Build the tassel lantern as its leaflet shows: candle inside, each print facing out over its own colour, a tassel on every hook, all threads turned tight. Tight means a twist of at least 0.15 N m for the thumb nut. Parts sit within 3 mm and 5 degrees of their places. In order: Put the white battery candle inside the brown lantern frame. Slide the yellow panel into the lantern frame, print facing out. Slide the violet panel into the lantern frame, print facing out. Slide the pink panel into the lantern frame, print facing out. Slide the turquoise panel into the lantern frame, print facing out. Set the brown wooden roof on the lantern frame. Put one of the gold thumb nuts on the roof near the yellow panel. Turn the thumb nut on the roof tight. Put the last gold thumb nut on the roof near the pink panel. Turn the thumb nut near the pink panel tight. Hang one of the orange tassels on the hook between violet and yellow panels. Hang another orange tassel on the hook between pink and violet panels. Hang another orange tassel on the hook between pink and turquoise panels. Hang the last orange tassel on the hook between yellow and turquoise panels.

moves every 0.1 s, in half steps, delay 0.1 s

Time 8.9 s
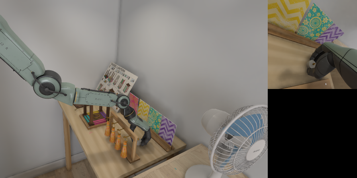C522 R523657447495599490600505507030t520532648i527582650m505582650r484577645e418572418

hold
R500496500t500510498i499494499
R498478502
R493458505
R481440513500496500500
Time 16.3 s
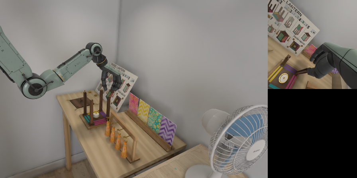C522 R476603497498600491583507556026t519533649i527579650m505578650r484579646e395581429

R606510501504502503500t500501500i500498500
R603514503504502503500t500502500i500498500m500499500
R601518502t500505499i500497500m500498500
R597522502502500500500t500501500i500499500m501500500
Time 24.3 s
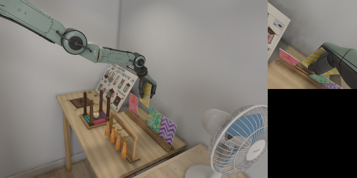C522 R528612498491599494583511555000t520545648i527564650m505563650r484560646e438529440

hold
R498478500
R496456501500502500500
R487446504500508500500
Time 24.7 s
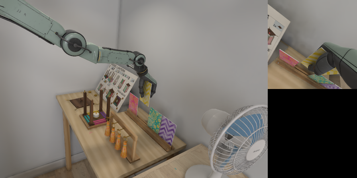C522 R528609498491599494583510555000t520545648i527563650m505563649r484560646e437531440

R475448505500516500500
R455462512500530500500
R435482521500544502500
R422496524500552502500
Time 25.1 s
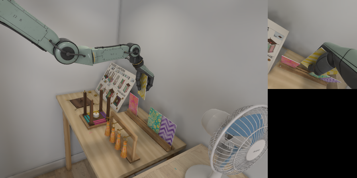C522 R521599500491600497591510540000t520545648i527563650m505563649r484560646e429540439

R418498524498554502500
R419500522498554502500
R418500524500554500500
R418500524500554502500
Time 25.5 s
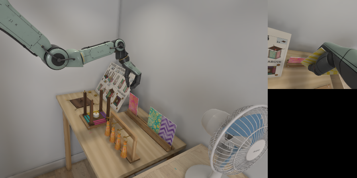C522 R503599505490599501599510501000t520545648i527563650m505563649r484560646e416549443

R418500524498554502500
R418500526498554502500
R418500526498554502500
R418498524500554502500
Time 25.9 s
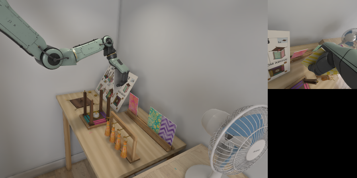C522 R485599510491599505591510461000t520545648i527563650m505563649r484560646e407552449

R421498522500554502500
R429500522497548504500
R439500519497540504500
R455500514500528502500
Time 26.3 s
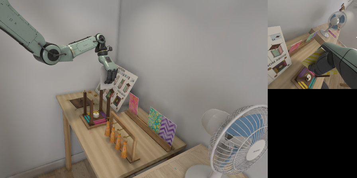C522 R469598515493599508570511430000t520545648i527563650m505563649r484560646e402549456

R470500509500520502500
R485498503
R496498501500504502500
hold
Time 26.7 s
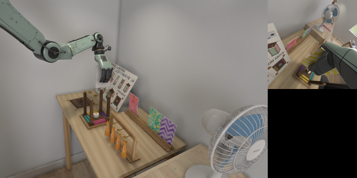C522 R463598517494599509561511422000t520545648i527563650m505563649r484560646e400547460

hold
hold
B493500500
B480500500
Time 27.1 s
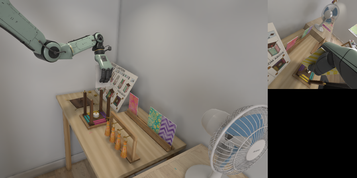C522 R463598517493599509560511421000t520545648i527563650m505563649r484560646e400547460

R496498497 B468500500
B464500500
B469500500
B482500500
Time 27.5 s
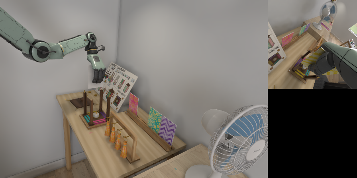C522 R451598510493599509561511421000t520545648i527563650m505563649r484560646e390547455

hold
Rt500508498i500495498m500499500
hold
hold
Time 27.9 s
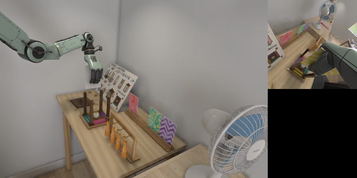C522 R450599510493599509561511421000t520545648i527563650m505563650r484560646e386547453

hold
hold
hold
hold
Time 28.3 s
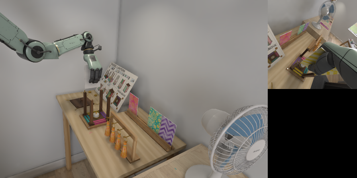C522 R448598509494599509561511421000t520545648i527564650m505563650r484560646e386547453

hold
R498500500
R498506498500498500500
R502516498502496500500
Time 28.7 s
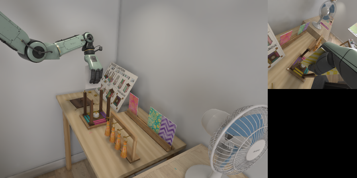C522 R449599509493599509561511421000t520545648i527564650m505563650r484560646e386547453

R504522499
R504520499
R500512500
R498502500500500500500
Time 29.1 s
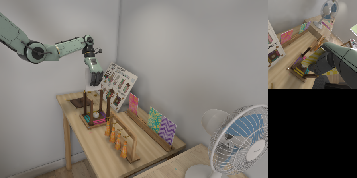C522 R450603509493599510562512422000t520545648i527564650m505563650r484560646e386548452

hold
hold
R502504500
R502508500
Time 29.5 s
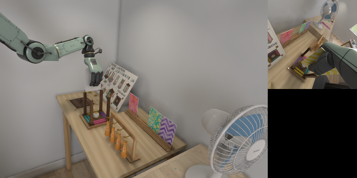C522 R449603509493599510562512422000t520545648i527564650m505563650r484560646e386548452

R500506500
R500506500
R500506500
R500506498
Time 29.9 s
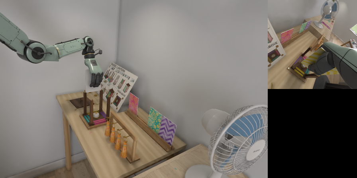C522 R450605509493599510562512422000t520545648i527564650m505563650r484560646e386547452

hold
R500502500
hold
hold
R500518500
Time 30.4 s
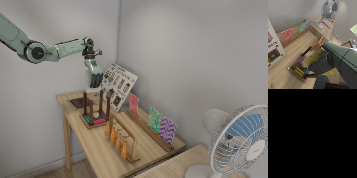C522 R450606509493599510562512422000t520545648i527564650m505563650r484560646e386547452

R500538500
R500552498
R500556500
R500558500
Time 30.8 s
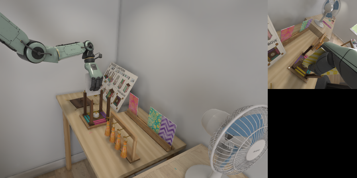C522 R450613509493599509562512422000t520545648i527564650m505563650r484560646e386547452

R500558500
R498560500
R500558500
R500546500
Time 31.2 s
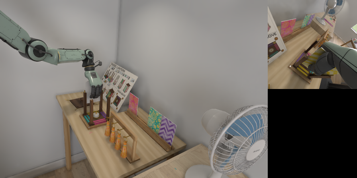C522 R450626509492599509562512422000t520545648i527564650m505563650r484560646e387545454

R500534498
R500518500
hold
hold
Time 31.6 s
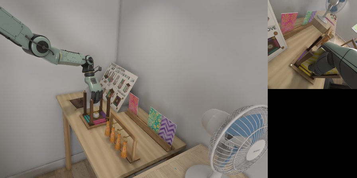C522 R450634509493599510562512422000t520545648i527564650m505563650r484560646e389541457

hold
hold
R500506500e502502502
R500518500e502516502
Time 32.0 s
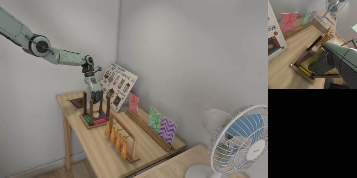C522 R450634509493599510562512422000t520545648i527564650m505563650r484560646e389541457

R500532500e502530502
R500542500e502536502
R502540500e502538502
R500528500e498540498
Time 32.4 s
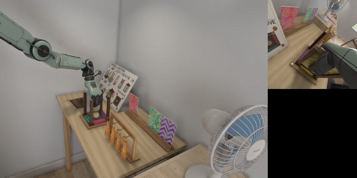C522 R449642509493599510562512422000t520545648i527564650m505563650r484560646e390546458

R500512500e499524496
Re500506500
hold
hold
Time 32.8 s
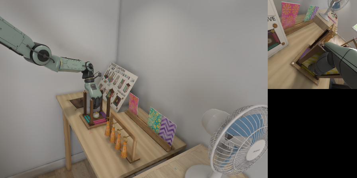C522 R450644509493599510562512422000t520545648i527564650m505563650r484560646e389551457

hold
Rt500504499i500498500
Rt500499500i500501500m500501500r500501500
hold
Rt500499500m500501500r500501500
Rt500499500i500501500m500501500r500501500
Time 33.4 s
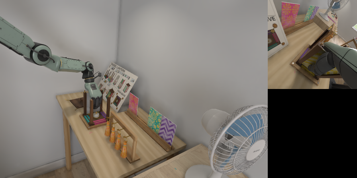C522 R450644509493599510562512422002t520543649i527565650m505564650r484561646e389551457

Rt500499500i500502500m500502500r500502500
Rt500495500i500506500m500506500r500506500
Rt500493500i500508500m500510500r500508499
Ri500507500r500509499
Rt500498500r500508500
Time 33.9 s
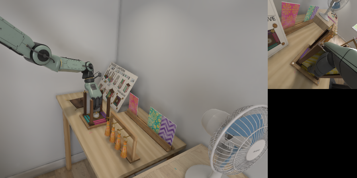C522 R450644509493599510562512422015t520538649i527572650m505572650r484568645e389551457

Rt500501500
hold
hold
R500476500t500499500i500502500m500502500r500503500
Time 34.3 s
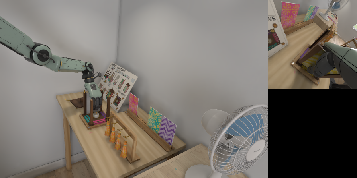C522 R450644509493599510562512422018t520537649i527574650m505575650r484574645e389551457

R500450500t500498500i500503500
R500430498i500502500
R498418498
R500406500
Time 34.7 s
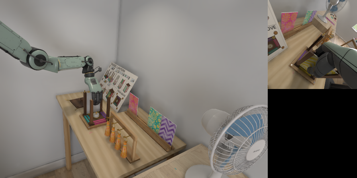C522 R450632509493599510562512422021t519536649i527576650m505576650r484577645e387556453

R500398500
R499408506504490503500
R496434513510478502500
R492458521514464501500
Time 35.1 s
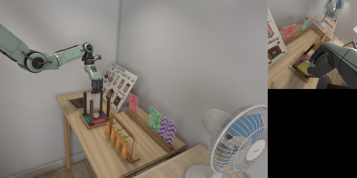C522 R449612510492599512566514426022t519536649i527576650m505576650r484577645e385559451

R489474528518454501500
R490482533518450501500
R490482533516448499500
R492480533515448497500
